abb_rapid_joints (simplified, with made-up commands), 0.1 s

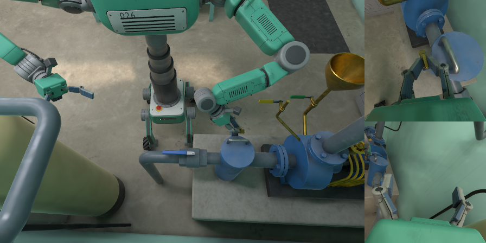R joints 146 50 10 134 108 -41 -32, 480 -208 1053, 65 76 -7, 72 -58 38, 116. L joints 67 43 85 116 39 115 154, 445 348 771, 24 66 -72, 97 -20 14, 11. Torso joints 270. Base. Camera 807 138 1553, -46 -3 -89, 2 100 -4
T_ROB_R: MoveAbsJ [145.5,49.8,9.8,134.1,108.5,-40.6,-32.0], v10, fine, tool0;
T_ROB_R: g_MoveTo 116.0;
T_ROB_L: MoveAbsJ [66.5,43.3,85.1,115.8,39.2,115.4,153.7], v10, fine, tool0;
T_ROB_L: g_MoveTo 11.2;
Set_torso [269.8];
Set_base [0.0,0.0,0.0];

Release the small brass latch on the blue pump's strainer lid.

T_ROB_R: MoveAbsJ [145.6,49.9,9.8,134.1,108.3,-40.6,-31.9], v10, fine, tool0;
T_ROB_L: MoveAbsJ [66.8,43.1,84.6,116.0,39.0,115.4,155.5], v20, fine, tool0;
T_ROB_L: g_MoveTo 0.2;
Set_base [0.0,0.1,0.0];
